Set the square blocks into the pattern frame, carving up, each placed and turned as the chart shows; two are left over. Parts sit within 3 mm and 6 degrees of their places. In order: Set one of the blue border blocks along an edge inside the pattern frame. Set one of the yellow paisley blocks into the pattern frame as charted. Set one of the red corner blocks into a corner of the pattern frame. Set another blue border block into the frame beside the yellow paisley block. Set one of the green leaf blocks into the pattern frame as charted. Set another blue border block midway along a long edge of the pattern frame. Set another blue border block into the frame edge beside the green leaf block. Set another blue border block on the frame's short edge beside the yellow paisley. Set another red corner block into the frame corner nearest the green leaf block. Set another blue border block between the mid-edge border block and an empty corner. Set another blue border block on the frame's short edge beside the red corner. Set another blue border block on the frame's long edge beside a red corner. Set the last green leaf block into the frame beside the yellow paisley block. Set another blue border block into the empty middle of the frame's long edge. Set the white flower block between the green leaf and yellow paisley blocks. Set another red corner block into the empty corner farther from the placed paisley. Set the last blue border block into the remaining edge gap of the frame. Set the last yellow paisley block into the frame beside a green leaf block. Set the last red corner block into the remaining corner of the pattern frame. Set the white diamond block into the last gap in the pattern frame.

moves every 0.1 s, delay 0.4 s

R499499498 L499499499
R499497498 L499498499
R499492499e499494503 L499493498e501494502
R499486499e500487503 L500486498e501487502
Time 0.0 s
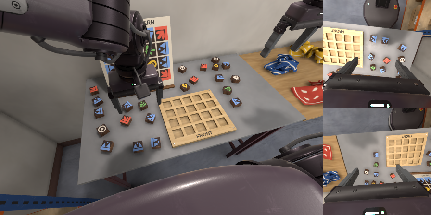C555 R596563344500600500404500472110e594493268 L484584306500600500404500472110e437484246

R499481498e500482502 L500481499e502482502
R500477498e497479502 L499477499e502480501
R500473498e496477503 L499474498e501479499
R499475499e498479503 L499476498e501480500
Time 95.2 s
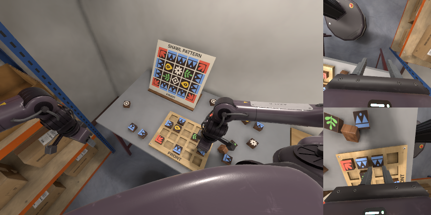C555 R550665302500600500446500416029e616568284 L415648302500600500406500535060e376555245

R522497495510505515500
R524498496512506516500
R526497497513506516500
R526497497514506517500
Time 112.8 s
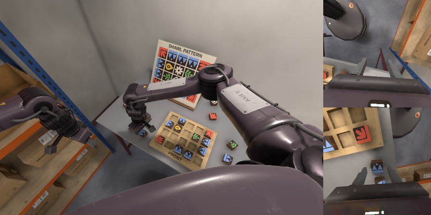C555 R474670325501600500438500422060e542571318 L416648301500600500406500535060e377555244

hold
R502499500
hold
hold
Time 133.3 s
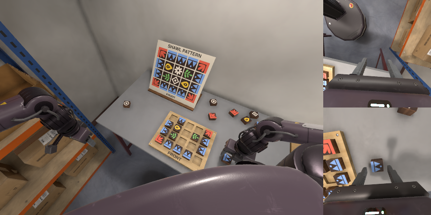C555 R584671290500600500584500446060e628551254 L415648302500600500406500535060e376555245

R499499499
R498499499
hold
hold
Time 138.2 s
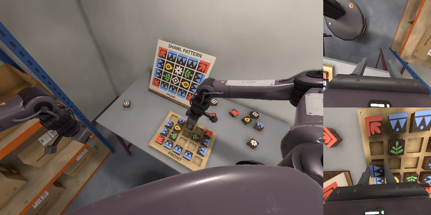C555 R543671337497599511450508414039e603565301 L416648302500600500406500535060e376555244

R500502500494500498507
hold
hold
hold
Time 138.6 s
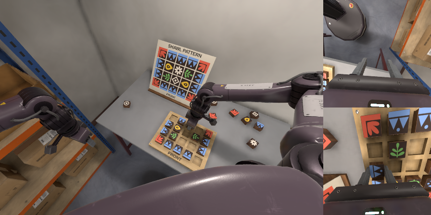C555 R543675337498600505449504414039e600566304 L416648302500600500406500535060e376555245

R500498500
R500490500
R501482499
R507482497
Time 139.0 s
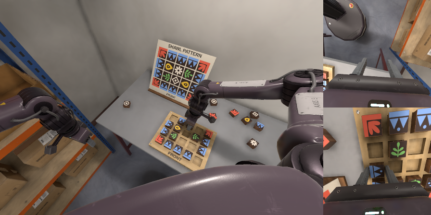C555 R543675337500600500449500414046e598566305 L416648302500600500406500535060e376555244

R515486494500502500514
R528490490500504500500
R542493486500505500500
R553497483500506500500
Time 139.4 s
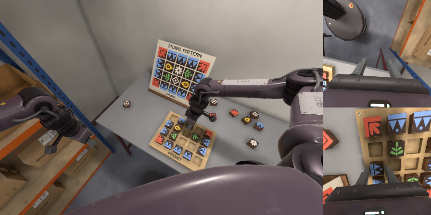C555 R543671337500600500449500414046e599564305 L416648302500600500406500535060e376555244

R558499481500507500500
R561500479500508500500
R561500479500508500500
R560499480500507500500
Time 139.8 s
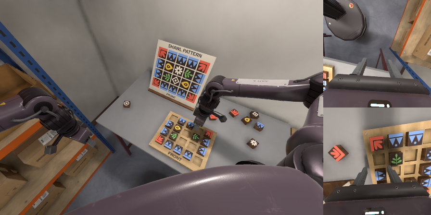C555 R555667333500600500445500417060e609561296 L416648302500600500406500535060e376555244

R560499480500507500500
R560499480500508499500
R559499479500508499500
R555501481500507500500e505494474 Le502500502
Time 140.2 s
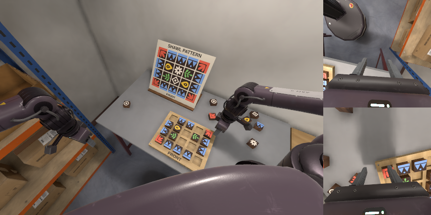C555 R585667324499600500435500424060e623555272 L415648302500600500406500535060e375555245

R548503484500506500500e503498482
R534506488500504500500
R522509492500503500500
R510507496
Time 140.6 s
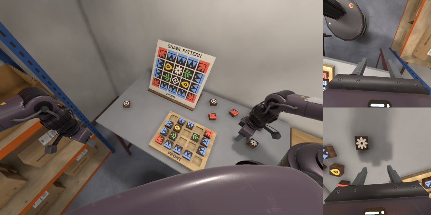C555 R608667316500600500427500431060e627551261 L415648302500600500406500535060e375555245

R502502498
hold
hold
hold
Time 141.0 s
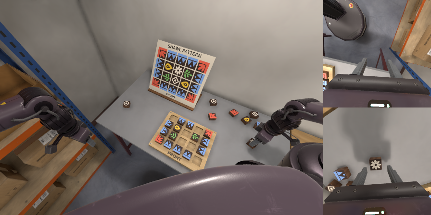C555 R625670311499600500422499437060e627550256 L415648302500600500406500535060e375555245

hold
R499499500
R498499500
R498499499
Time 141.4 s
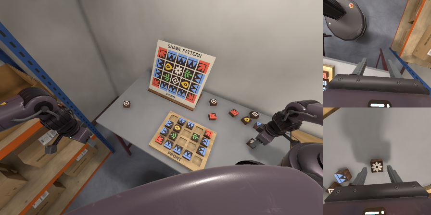C555 R625671311500600500422500437060e627550256 L415648302500600500406500535060e375555245

hold
hold
R499508499
R499516500500500499473
R499515500
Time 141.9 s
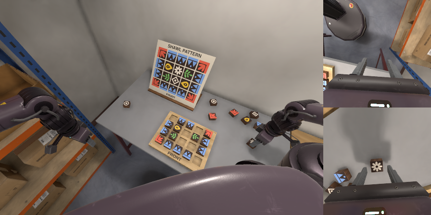C555 R625671311500600500422500437060e627550256 L415648302500600500406500535060e375555245

R499510499500500500469
R500505498
hold
hold
